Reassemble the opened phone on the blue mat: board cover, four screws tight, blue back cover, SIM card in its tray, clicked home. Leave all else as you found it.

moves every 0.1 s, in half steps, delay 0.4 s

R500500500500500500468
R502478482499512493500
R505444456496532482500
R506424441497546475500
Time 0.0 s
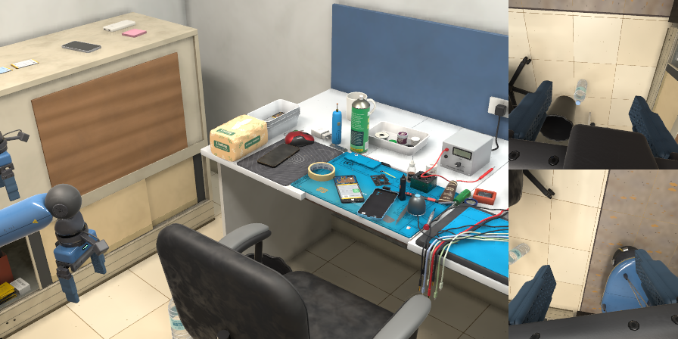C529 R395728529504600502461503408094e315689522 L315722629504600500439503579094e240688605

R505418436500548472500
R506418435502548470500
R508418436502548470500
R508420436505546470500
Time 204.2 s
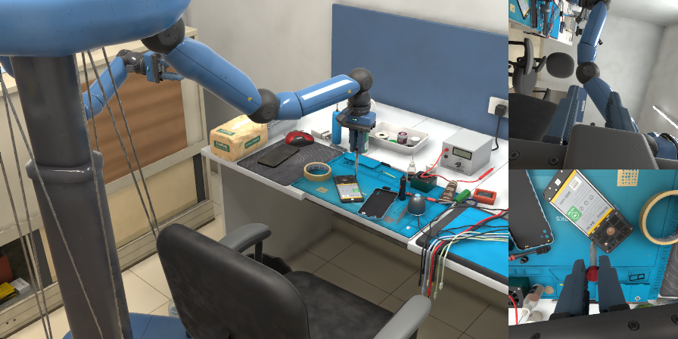C529 R571725679500600500410500543016e499669646 L435668719586501448500400499034e352685678

R500506500
R501510501
R500512500500506500500
R501508499500540500500
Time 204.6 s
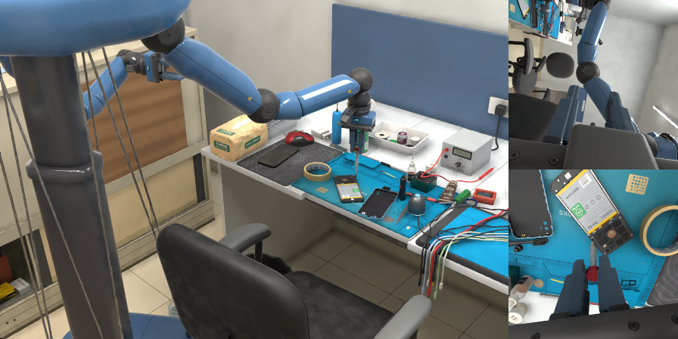C529 R571726679500600500408500540016e499669646 L435668719586501448500400499034e352685678

R501508499500578500500
R501508499500596500500
R500508497500600500500
R500508497500602500500
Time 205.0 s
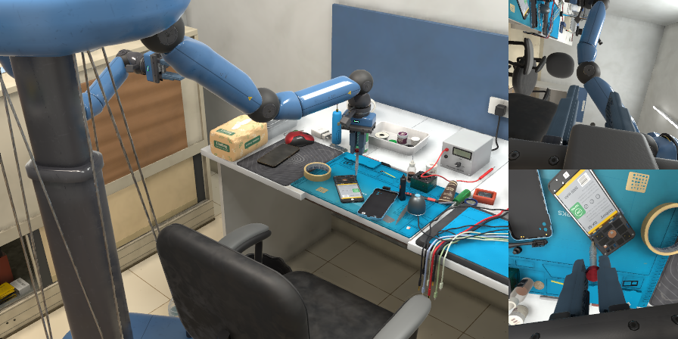C529 R572727679500600500414500551016e499669646 L435668719586501448500400499034e352685678

R500508497500602500500
R500508494501600501500
R500508494501600501500
R497508497500600500500
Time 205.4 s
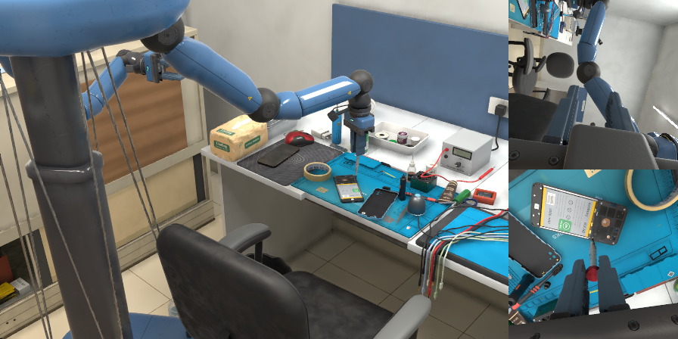C529 R572727679500600500471500596016e499669646 L435668719586501448500400499034e352685678

R497508497500600500500
R497508497500602500500
R497508497501600501500
R497508497501600501500
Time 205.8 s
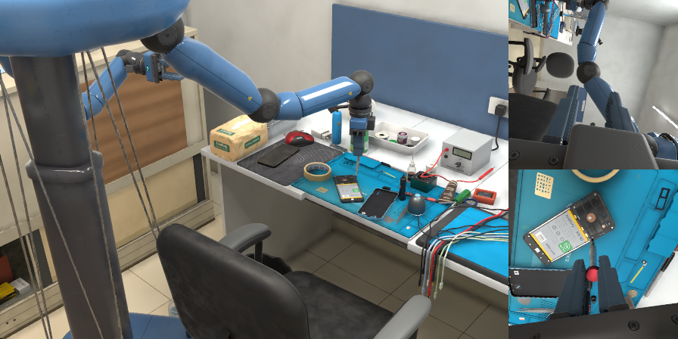C529 R572727678500600500544500590016e499669645 L435668719586501449500400499034e352685678

R497508497501600501500
R499508501499600501500
R499506501499594501500
R497498500500560500500
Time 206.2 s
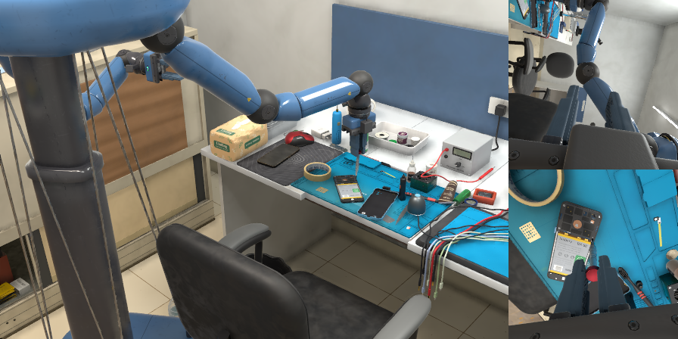C529 R572727677500600500594499535016e499670645 L435668719586501448500400499034e352685678

R497488500
R500488500
hold
R499496499
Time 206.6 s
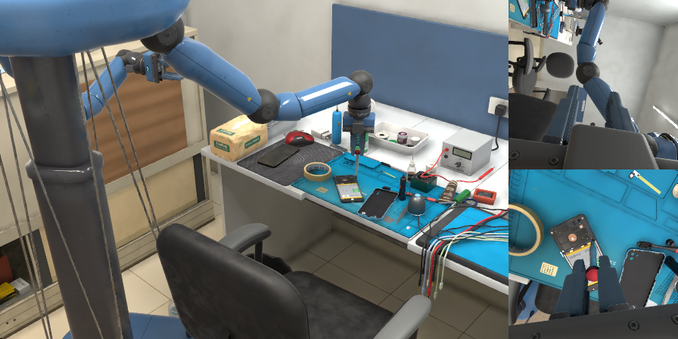C529 R571727677500600500596500474016e498670645 L435668719586501449500400499034e352685678

hold
R500500500
hold
R500498500500496500500
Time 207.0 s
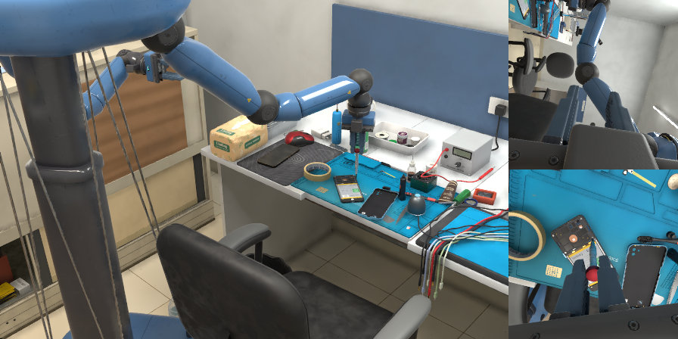C529 R571725677500600500596500472016e498670645 L435668719586501448500400499034e352685678

R499494501500472500500
R499490504500444500500
R500492506500420500500
R500496506500404500500
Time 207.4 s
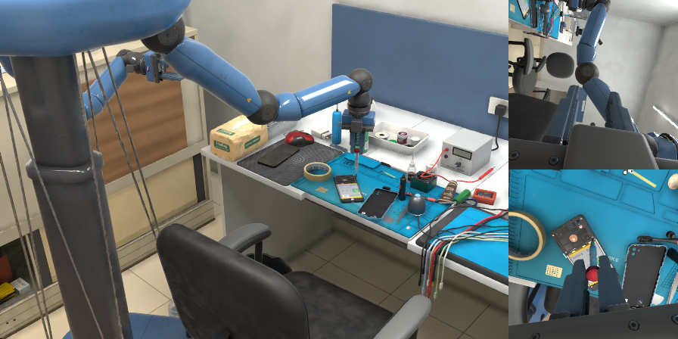C529 R571725677500600500596500473016e498670645 L435668719586501449500400499034e352685678

R499500507500398500500
R499500507500398500500
R499500507500400500500
R499500507500398500500
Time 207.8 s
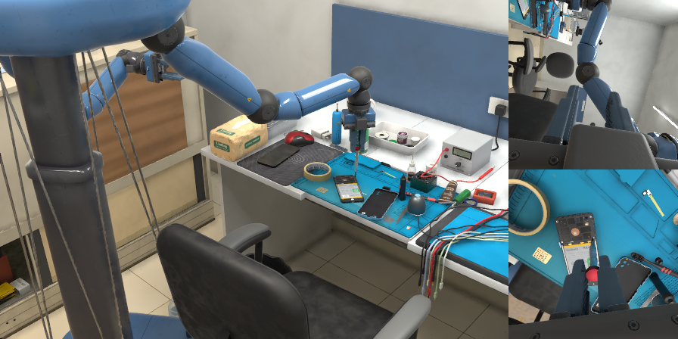C529 R571724679500600500596500529016e498670646 L435668719586501449500400499034e352685678

R497498506500398500500
R497498506500398500500
R499500507500398500500
R499500507500398500500
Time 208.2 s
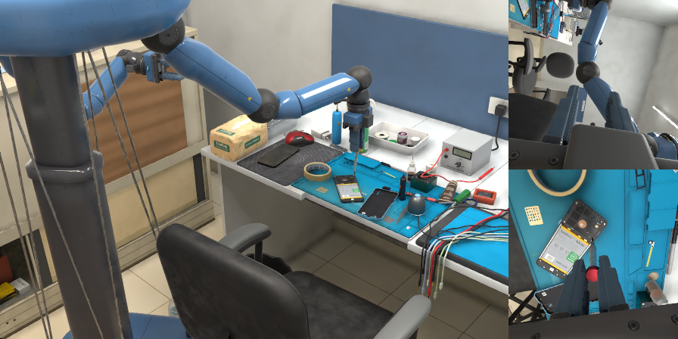C529 R571724680500600500548500588016e499669646 L435668719586501448500400499034e352685678

R499500507500398500500
R499500507500398500500
R500498506500398500500
R500498506500398500500
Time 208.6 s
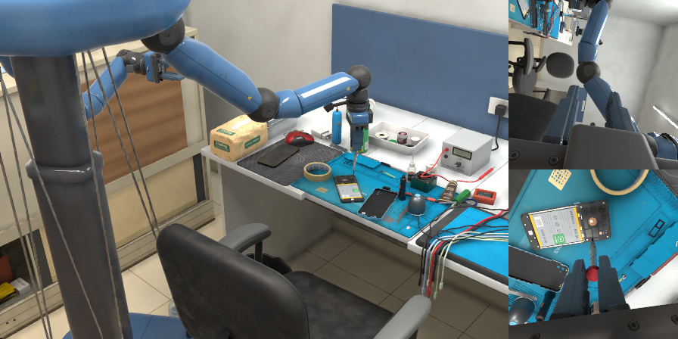C529 R570724682500600500473500596016e498669647 L435668719586501449500400499034e352685678

R499498507500398500500
R499500507500398500500
R499500507500398500500
R500498508500398500500
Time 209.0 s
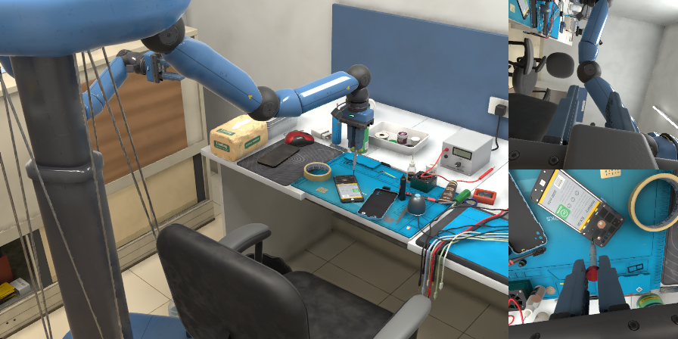C529 R570724683500600500413500549016e499668648 L435668719586501449500400499034e352685678

R500498506501398499500
R497498506501398499500
R497500506500398500500
R497498508499398499500
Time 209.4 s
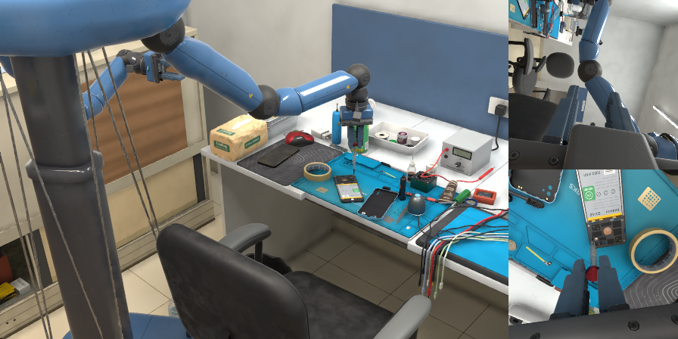C529 R570724685499600500403499474016e499668649 L435668719586501449500400499034e352685678

R500498508500398500500
R499500507500400500500
R500504506500414500500
R497508503500432500500
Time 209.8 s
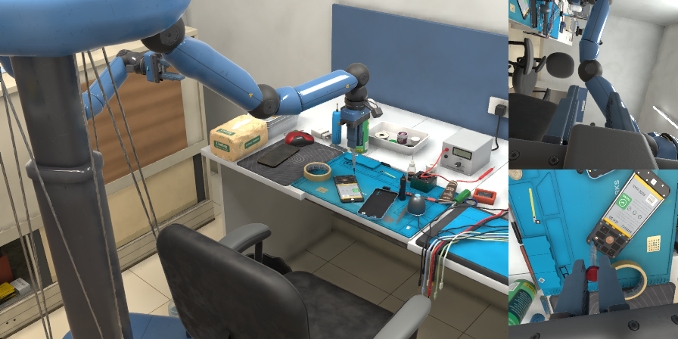C529 R570724686500600500449500414016e499668650 L435668719586501448500400499034e352685678

R499504501500460500500
hold
hold
hold
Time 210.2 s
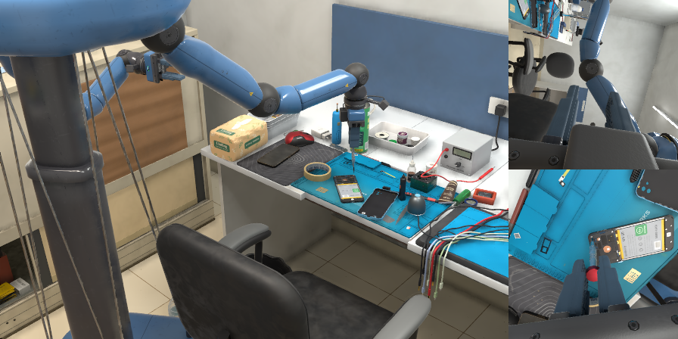C529 R570725688500600500512500401016e499667650 L435668719586501449500400499034e352685678

R500502500
R501508501
R501510501
R500510500500506500500
R499506499501544499500
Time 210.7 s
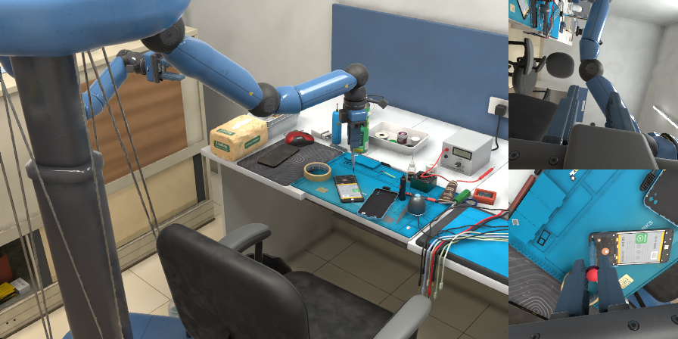C529 R570725688500600500518500402016e499667650 L435668719586501448500400499034e352685678

R499506501501584499500
R500506503500602500500
R503506503499606501500
R501506501500606500500
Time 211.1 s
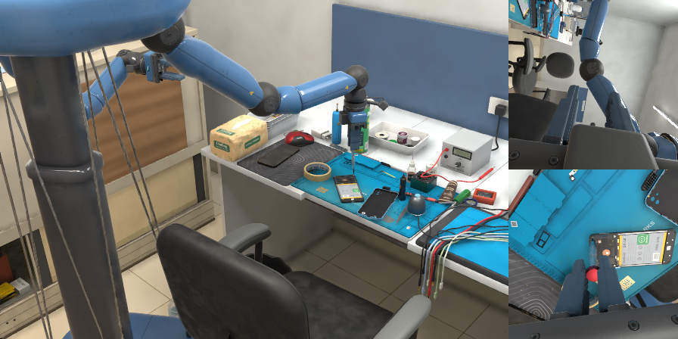C529 R570727688500600500512500401016e499667650 L435668719586501448500400499034e352685678

R501506501500606500500
R501506501500606500500
R501506501500606500500
R504506499501606501500
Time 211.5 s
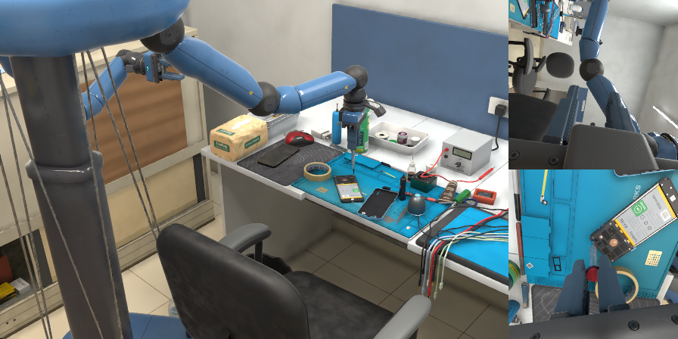C529 R570727689500600500440500420016e499666651 L435668719586501449500400499034e352685678

R506506500500606503500
R503506500499606501500
R501506499500606500500
R503506497500606500500
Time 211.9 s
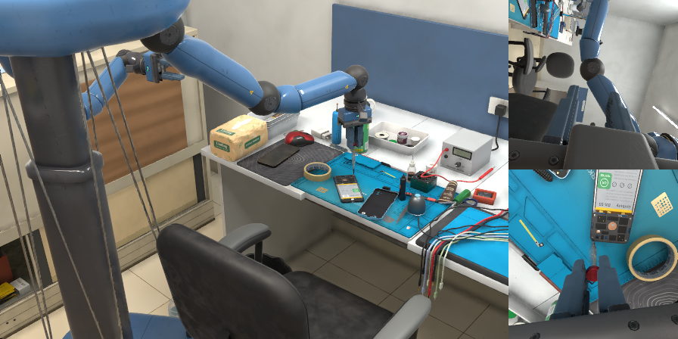C529 R570727689501600500401501487016e500666651 L435668719586501448500400499034e352685678

R500506497500606500500
R500506497500606500500
R501506496501606501500
R501506496501606501500
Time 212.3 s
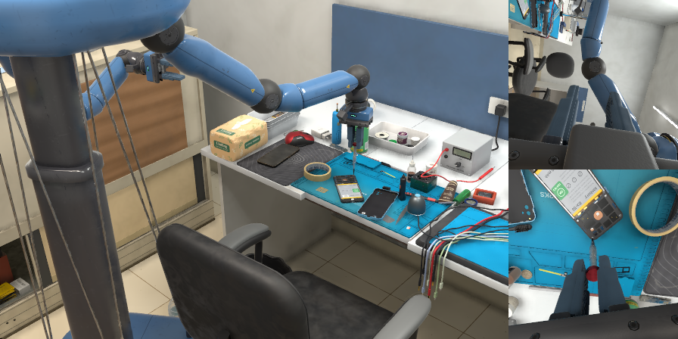C529 R571727689500600500421500562016e501664652 L435668719586501448500400499034e352685678

R500506494501606501500
R499506496500608500500
R497504497500606500500
R497504497500606500500
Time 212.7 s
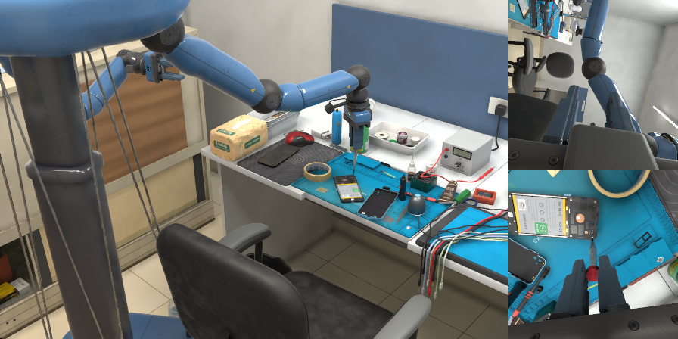C529 R572727688500600500489500599016e501664651 L435668719586501448500400499034e352685678

R497506497501606501500
R497506497501606501500
R496506499500606500500
R497506500500606500500
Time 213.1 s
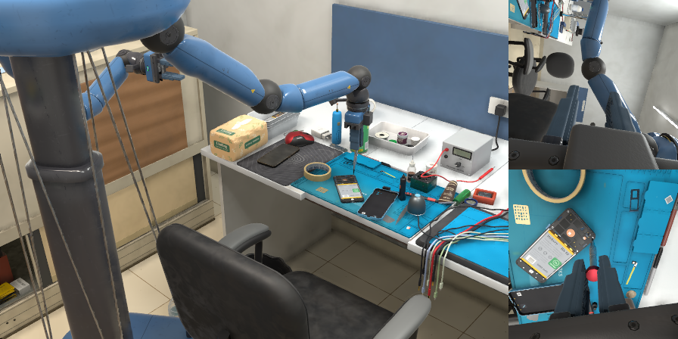C529 R572727688500600500564500577016e501665651 L435668719586501448500400499034e352685678

R497506500500606500500
R496506501500606500500
R499504501500598500500
R499496501500562500500
